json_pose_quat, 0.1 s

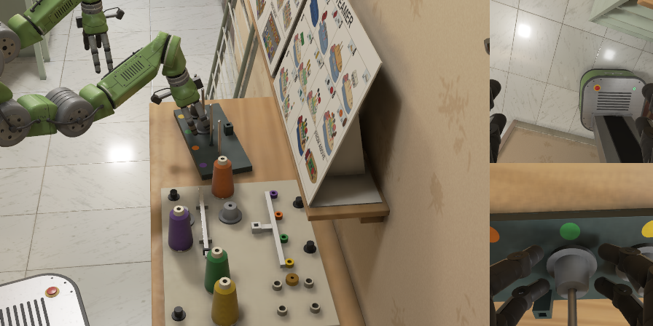R 623 -17 50, 30 -2 -95, 9 100 0, 50, tips 18 -33 147, 18 33 147, -18 31 147, -18 -30 146. L 427 310 127, 0 0 -100, 0 -100 0, 126, tips 18 74 147, 18 -74 147, -18 -74 147, -18 74 147. Base. Camera 123 -1537 1144, 31 73 -61, 92 -38 1
{"right": {"position": [0.623, -0.017, 0.050], "rotation": [0.153, 0.043, 0.987, -0.005], "gripper": 0.050, "thumb": [0.018, -0.033, 0.147], "index": [0.018, 0.033, 0.147], "middle": [-0.018, 0.031, 0.147], "ring": [-0.018, -0.030, 0.146]}, "left": {"position": [0.427, 0.310, 0.127], "rotation": [0.000, 1.000, 0.000, -0.001], "gripper": 0.126, "thumb": [0.018, 0.074, 0.147], "index": [0.018, -0.074, 0.147], "middle": [-0.018, -0.074, 0.147], "ring": [-0.018, 0.074, 0.147]}, "base": [0.000, 0.000, 0.000]}

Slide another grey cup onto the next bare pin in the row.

{"right": {"middle": [-0.018, 0.032, 0.147], "ring": [-0.018, -0.033, 0.146]}}
